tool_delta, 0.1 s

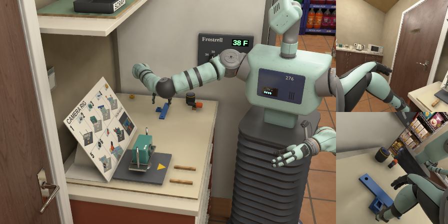R -43 892 1749, 0 100 1, 98 0 -18, 70, tips 13 -2 104, 17 80 105, 3 81 105. L 367 769 1079, -87 45 19, 33 25 91, 81, tips 13 10 103, 18 -89 104, 3 -89 105. Base. Camera 952, 0 48 88, 100 1 0

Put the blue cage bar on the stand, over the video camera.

R499502513500500500501t500500500i500500500m500500500 L500500500500500500500 B500500500
